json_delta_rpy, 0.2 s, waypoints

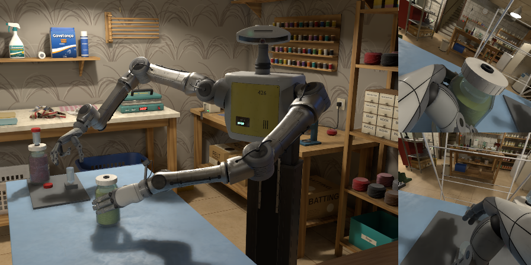R 530 -671 137, 25 38 -89, 83 -56 -1, 85, tips 10 0 134, 26 102 135, 7 102 135, -11 44 71. L 663 -311 82, -7 -86 -50, -100 8 0, 78, tips 11 -3 134, 25 -96 136, 7 -99 136, -11 -98 131. Base. Camera 1655 758 674, -81 -54 -23, -56 83 0

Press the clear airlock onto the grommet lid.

{"right": {"position": {"x": -4.6, "y": -8.5, "z": -10.3}, "rotation": {"roll": 0.1, "pitch": -0.6, "yaw": 2.8}, "thumb": {"thumb_x": -0.3, "thumb_y": 0.3, "thumb_z": 0.0}, "index": {"index_x": 0.8, "index_y": 0.2, "index_z": -0.1}, "middle": {"middle_x": 0.0, "middle_y": 0.1, "middle_z": 0.0}, "ring": {"ring_x": 0.0, "ring_y": 0.2, "ring_z": -0.6}}, "left": {"position": {"x": 0.4, "y": -0.2, "z": -0.2}, "rotation": {"roll": -0.1, "pitch": 0.0, "yaw": 0.1}, "grip": 0.61, "thumb": {"thumb_x": -2.5, "thumb_y": -21.0, "thumb_z": -0.5}, "index": {"index_x": -0.9, "index_y": 9.8, "index_z": 0.2}, "middle": {"middle_x": 0.0, "middle_y": 5.2, "middle_z": -0.2}, "ring": {"ring_x": 0.1, "ring_y": 4.5, "ring_z": 0.3}}}
